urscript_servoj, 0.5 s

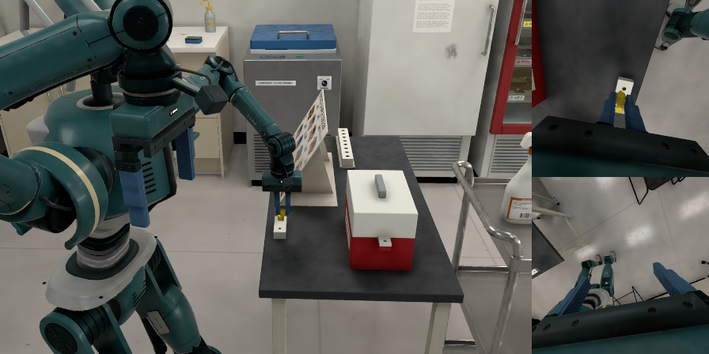R joints -6 133 37 92 -44 109 -153, 344 -335 571, 0 0 -100, 0 -100 0, 110. L joints 74 97 -108 123 -109 61 -46, 264 427 91, 1 0 -100, -97 -24 -1, 16. Torso joints 456. Base. Camera 645 -828 880, -29 84 -46, 95 31 -2
servoj([-0.1110, 2.3150, 0.6430, 1.6008, -0.7615, 1.9063, -2.6705]) # right
rq_move(0) # right
servoj([1.2906, 1.6974, -1.8823, 2.1448, -1.8967, 1.0596, -0.8001]) # left
rq_move(218) # left
set_torso([0.456])
set_base([0.000, 0.000, 0.0000])

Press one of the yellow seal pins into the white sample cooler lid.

servoj([1.4191, 1.4784, -1.6680, 2.0420, -1.7034, 1.3564, -0.7515]) # left
rq_move(255) # left
set_base([0.000, 0.000, -0.0001])
